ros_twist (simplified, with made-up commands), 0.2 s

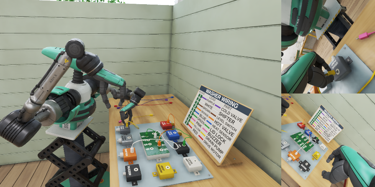R 421 -391 378, 1 1 -100, 85 52 1, 15, tips 15 26 125, 15 68 125, 7 44 74, -10 40 66, -22 39 59. L 357 22 69, 15 -38 -91, 94 34 1, 4, tips 16 -32 125, 16 -57 125, 7 -45 63, -10 -43 56, -22 -42 51. Base. Camera 593 -904 594, -14 94 -32, 99 15 0

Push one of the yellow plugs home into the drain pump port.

right_twist: {linear: {x: 0.000, y: 0.000, z: 0.000}, angular: {x: 0.00, y: 0.00, z: 0.00}}
right_gripper: {position: 0.015}
right_thumb: {thumb_x: 0.000, thumb_y: 0.000, thumb_z: 0.000}
right_index: {index_x: 0.000, index_y: 0.000, index_z: 0.000}
right_middle: {middle_x: 0.000, middle_y: 0.000, middle_z: 0.000}
right_ring: {ring_x: 0.000, ring_y: 0.000, ring_z: 0.000}
right_little: {little_x: 0.000, little_y: 0.000, little_z: 0.000}
left_twist: {linear: {x: -0.009, y: 0.020, z: 0.002}, angular: {x: 0.00, y: 0.00, z: 0.00}}
left_gripper: {position: 0.000}
left_thumb: {thumb_x: -0.001, thumb_y: -0.011, thumb_z: -0.005}
left_index: {index_x: 0.004, index_y: 0.007, index_z: 0.000}
left_middle: {middle_x: 0.000, middle_y: 0.000, middle_z: 0.000}
left_ring: {ring_x: 0.000, ring_y: 0.000, ring_z: 0.000}
left_little: {little_x: 0.000, little_y: 0.000, little_z: 0.000}
cmd_vel: {linear: {x: 0.000, y: 0.000}, angular: {z: 0.00}}
